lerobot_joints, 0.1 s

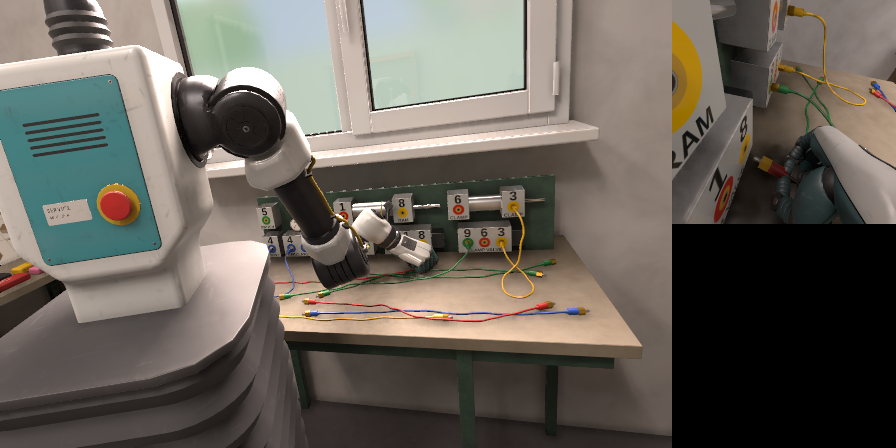R joints 23 17 60 -29 -77 130, 485 -514 -6, 39 -22 -90, -50 -87 0, 0, tips 19 39 104, 19 55 105, 7 44 66, -10 41 58, -21 40 53. Torso joints 335. Base. Camera -532 -271 478, 96 -1 -29, -6 -99 -14
{"j1.pos": 22.7, "j2.pos": 16.6, "j3.pos": 59.6, "j4.pos": -29.3, "j5.pos": -77.2, "j6.pos": 129.6, "grip.pos": 0, "thumb_x.pos": 18.9, "thumb_y.pos": 38.9, "thumb_z.pos": 104.0, "index_x.pos": 19.3, "index_y.pos": 55.0, "index_z.pos": 105.3, "middle_x.pos": 6.6, "middle_y.pos": 43.5, "middle_z.pos": 65.9, "ring_x.pos": -9.5, "ring_y.pos": 41.2, "ring_z.pos": 58.2, "little_x.pos": -21.3, "little_y.pos": 40.3, "little_z.pos": 53.4, "t1.pos": 334.8, "forward.pos": 0.0, "left.pos": 0.0, "turn_left.pos": 0.0}

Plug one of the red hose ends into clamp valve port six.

{"j1.pos": 22.7, "j2.pos": 16.6, "j3.pos": 59.6, "j4.pos": -29.3, "j5.pos": -77.1, "j6.pos": 129.6, "grip.pos": 0, "thumb_x.pos": 19.4, "thumb_y.pos": 47.2, "thumb_z.pos": 100.3, "index_x.pos": 20.8, "index_y.pos": 45.9, "index_z.pos": 101.7, "middle_x.pos": 6.6, "middle_y.pos": 43.5, "middle_z.pos": 63.8, "ring_x.pos": -10.0, "ring_y.pos": 41.8, "ring_z.pos": 57.0, "little_x.pos": -21.3, "little_y.pos": 41.2, "little_z.pos": 51.4, "t1.pos": 334.7, "forward.pos": 0.0, "left.pos": 0.1, "turn_left.pos": 0.0}
